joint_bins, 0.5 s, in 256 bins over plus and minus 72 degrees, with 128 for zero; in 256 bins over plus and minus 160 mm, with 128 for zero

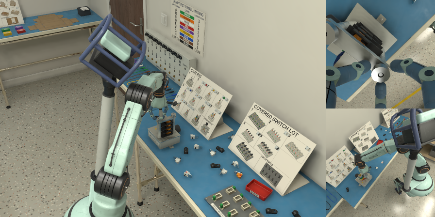R joints -69 28 80 -10 69 -144, 200 512 186, -1 0 -100, -81 -59 1, 34, tips 0 -25 146, 22 13 147, -22 13 146. Torso joints 189. Base. Camera 88 -1042 1284, 7 83 -55, 100 -9 -1

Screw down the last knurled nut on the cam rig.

128 128 128 128 128 115 52 128 132 128 125 126 128 131 127 128 128 128 128 128
